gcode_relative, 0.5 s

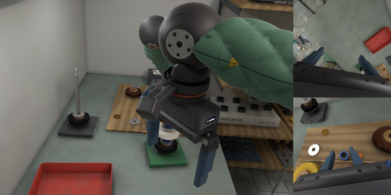R 298 -886 71, 63 -33 -71, -47 -88 -1, 46. L 825 -124 475, 0 0 -100, 0 -100 0, 110. Base. Camera 1091 112 777, -56 -68 -48, -79 61 6

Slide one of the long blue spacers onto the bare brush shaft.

T1 G91 G1 X-0.4 Y-0.4 Z-28.2 A-0.4 B-0.2 C0.0 S45.7
T2 G91 G1 X0.0 Y-0.2 Z0.0
